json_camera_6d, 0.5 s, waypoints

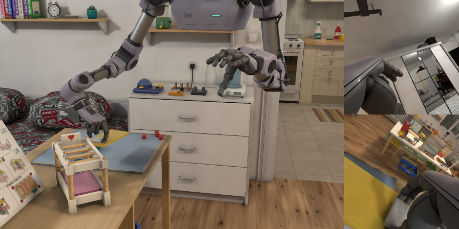R -313 97 1589, -1 96 29, 91 12 -39, 50, tips 14 14 124, 23 79 125, 5 79 125, -12 42 56, -28 40 51. L 126 -104 1061, -63 68 -38, 27 65 71, 96, tips 15 12 123, 26 -105 124, 5 -106 125, -16 -106 122, -40 -102 103. Base. Camera 679, 0 -96 -28
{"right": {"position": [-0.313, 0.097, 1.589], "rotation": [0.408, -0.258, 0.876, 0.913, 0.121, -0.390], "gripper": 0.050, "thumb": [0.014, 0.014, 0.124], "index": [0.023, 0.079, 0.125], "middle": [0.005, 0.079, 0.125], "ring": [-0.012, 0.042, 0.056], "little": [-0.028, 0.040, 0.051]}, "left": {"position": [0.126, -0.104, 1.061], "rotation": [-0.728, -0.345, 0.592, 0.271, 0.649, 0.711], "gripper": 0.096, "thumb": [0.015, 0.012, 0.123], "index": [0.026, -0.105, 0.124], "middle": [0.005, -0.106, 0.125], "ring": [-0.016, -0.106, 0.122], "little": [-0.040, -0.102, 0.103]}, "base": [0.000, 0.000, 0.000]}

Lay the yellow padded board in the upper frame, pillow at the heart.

{"right": {"position": [-0.324, 0.007, 1.533], "rotation": [0.720, -0.198, 0.665, 0.693, 0.201, -0.692], "gripper": 0.035, "thumb": [0.018, 0.054, 0.112], "index": [0.021, 0.058, 0.121], "middle": [0.005, 0.057, 0.119], "ring": [-0.012, 0.042, 0.056], "little": [-0.027, 0.039, 0.051]}, "left": {"position": [0.126, -0.104, 1.061], "rotation": [-0.729, -0.345, 0.591, 0.270, 0.649, 0.712], "gripper": 0.096, "thumb": [0.015, 0.012, 0.123], "index": [0.026, -0.105, 0.124], "middle": [0.005, -0.106, 0.125], "ring": [-0.016, -0.106, 0.122], "little": [-0.040, -0.102, 0.103]}, "base": [0.000, 0.000, 0.000]}
